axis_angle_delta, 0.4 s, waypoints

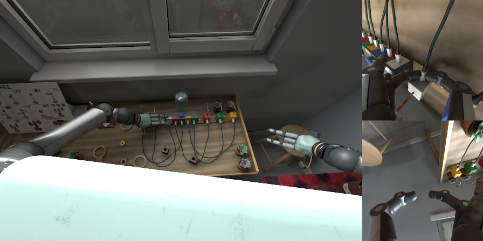R 430 -462 936, 62 12 -77, -3 99 13, 21, tips 0 -20 129, 23 102 129, 0 19 130, -23 103 129. L 486 199 803, 28 -52 -81, -22 79 -58, 5, tips 0 14 128, 23 -76 146, 0 -9 131, -23 -77 145. Base. Camera 119 7 1557, 48 6 -88, 12 -99 0

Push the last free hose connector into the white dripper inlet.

right position: 0.0 0.0 0.0; thumb: 0.0 0.0 0.0; index: 0.0 0.0 0.0; middle: 0.0 0.0 0.0; ring: 0.0 0.0 0.0
left position: -0.2 -0.1 0.0; rotation: -0.04 0.61 -0.79 0.2; gripper: 0.6; thumb: 0.0 0.1 0.0; index: 0.0 -0.1 0.0; middle: 0.0 -0.1 0.0; ring: 0.0 -0.1 0.0
base: 0.0 0.0 0.0
